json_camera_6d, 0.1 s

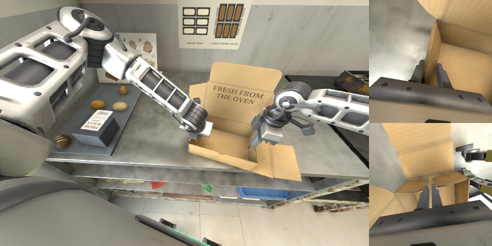R 264 71 468, -1 65 76, -32 72 -62, 8. L 57 41 547, 15 29 95, 94 24 -22, 31. Base. Head 19 49. Camera 478, 0 -66 -75
{"right": {"position": [0.264, 0.071, 0.468], "rotation": [0.948, 0.249, -0.198, -0.318, 0.716, -0.621], "gripper": 0.008}, "left": {"position": [0.057, 0.041, 0.547], "rotation": [0.293, -0.926, 0.237, 0.945, 0.243, -0.220], "gripper": 0.031}, "base": [0.000, 0.000, 0.000], "head": [0.331, 0.852]}

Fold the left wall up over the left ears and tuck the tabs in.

{"right": {"position": [0.267, 0.073, 0.468], "rotation": [0.948, 0.244, -0.204, -0.318, 0.710, -0.628], "gripper": 0.010}, "left": {"position": [0.050, 0.042, 0.554], "rotation": [0.289, -0.935, 0.205, 0.945, 0.244, -0.218], "gripper": 0.023}, "base": [0.000, 0.000, 0.000], "head": [0.330, 0.851]}
